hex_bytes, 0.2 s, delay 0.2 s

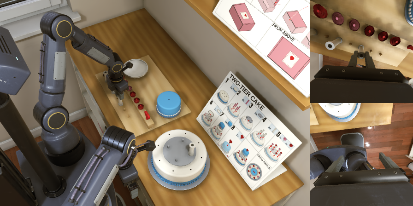R -101 906 415, 0 100 0, 47 0 -88, 110. L -186 1158 965, 1 100 0, 68 -1 -74, 22. Base. Camera 1238, -1 78 62, 100 1 0

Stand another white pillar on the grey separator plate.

80080080080080080000080381E6B3800800800FFF800800800
